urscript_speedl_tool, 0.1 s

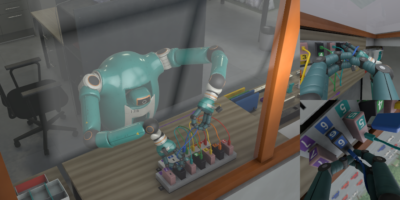R 90 1134 1144, 52 81 -27, 85 -53 4, 0, tips 0 1 138, 12 15 146, -12 -1 141. L 170 975 1216, -43 71 -56, -66 -67 -35, 0, tips 0 7 129, 12 -3 130, -12 -2 130. Base. Camera 1233, -2 55 83, 100 4 0

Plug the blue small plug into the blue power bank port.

speedl(in_tool([0.000, -0.006, 0.003, 0.00, 0.00, 0.00]), a=5) # right
rq_move(255) # right
set_thumb([0.000, 0.000, 0.000]) # right
set_index([0.000, -0.016, -0.009]) # right
set_middle([0.000, -0.009, -0.006]) # right
speedl(in_tool([0.000, 0.000, 0.000, 0.00, 0.00, 0.00]), a=5) # left
rq_move(255) # left
set_thumb([0.000, 0.000, 0.000]) # left
set_index([0.000, 0.000, 0.000]) # left
set_middle([0.000, 0.000, 0.000]) # left
set_base([0.000, 0.000, 0.00])
